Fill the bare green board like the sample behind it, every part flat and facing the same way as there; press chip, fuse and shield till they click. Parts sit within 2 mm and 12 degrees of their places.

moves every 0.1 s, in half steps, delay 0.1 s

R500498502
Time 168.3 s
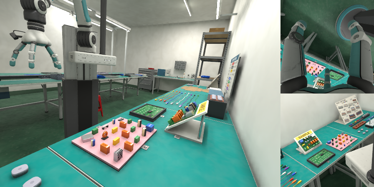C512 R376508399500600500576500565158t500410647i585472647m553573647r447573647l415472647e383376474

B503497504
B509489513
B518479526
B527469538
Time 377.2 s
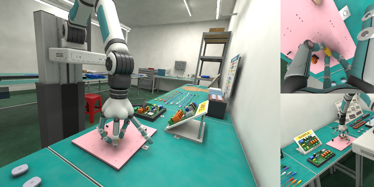C512 R481562346500600500450500413030t500476646i613464629m513519646r487518646l389464631e440420396

Rt500500501m500499500r500499500
Rt500503499i497501502m498497499r502497499l501500500
Rt500501500i500500499m499499500r501499500l499500499
Rt500502499i501500500m499499499
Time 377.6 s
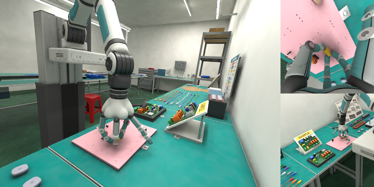C512 R481562346500600500450500413025t500479646i611464631m512516646r488516646l390464631e440420396

Rt500503499i498500502m498498499r502498499l499500499
Rl502501502
Rt500503499i494502505m498497499l504501503
Ri494502505l503501503
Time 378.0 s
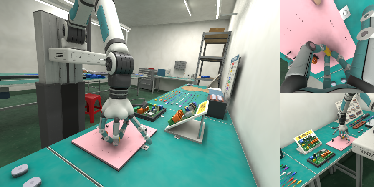C512 R481562346500600500450500413023t500481646i610464632m512516646r488515646l392465634e440420396

R500492500i494502505r502498499
R500482500i494502505l504501503
R499466508500496500500t500503499i494502504m497498499l503501502
R502448518500490500500
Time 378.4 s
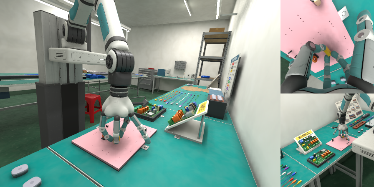C512 R481559346500600500450500413022t500481646i603467637m512515646r489515646l396466637e440419396

R510448539500480500500r502497499l502501501
R519466565500470500500i498501501r503497498l503501502
R525484583500464502500l504501502
R528494594500460502500t500502499r503498498l504501502
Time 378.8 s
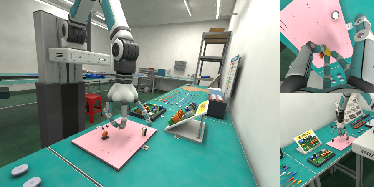C512 R484551356500600500467500406022t500481646i599468640m511515646r488515646l399467639e440410403

R529496598502460500500l502501501
R529498600502460500500i501500500r502499499
R529498598500460498500m497498498r503498499
R529498600500460498500i500499500
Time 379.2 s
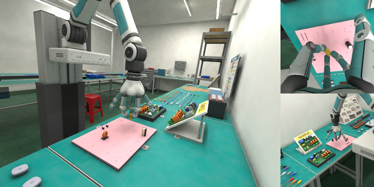C512 R491550378500600500498500400022t500481646i599468640m511515646r488515646l402468640e444404413

R529498600502460500500i499500501
R529500598502460500500l501500501
R529498598502460500500
R527498598502460500500
